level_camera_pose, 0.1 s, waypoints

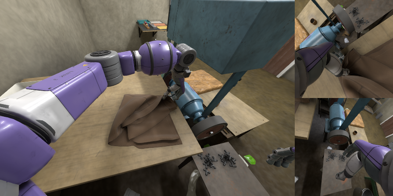R 369 336 30, -8 97 -25, 29 26 92, 69, tips 15 4 124, 21 89 125, 4 89 126, -12 90 122. L 106 374 360, -61 78 -13, -77 -62 -16, 28, tips 15 -25 125, 21 -68 125, 4 -68 125, -12 -69 122. Base. Head 26 46. Camera 410, 0 72 70, 100 0 0
R592584257492597475529526592069t500500500i500500500m500500500r500500500 L527593340439578487423438484028t500500500i500500500m500500500r500500500 B500500500 E500500

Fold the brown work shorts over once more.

R592584257493597476529525592069 L528593340439578487423438484028i500499501m500499500 E499500
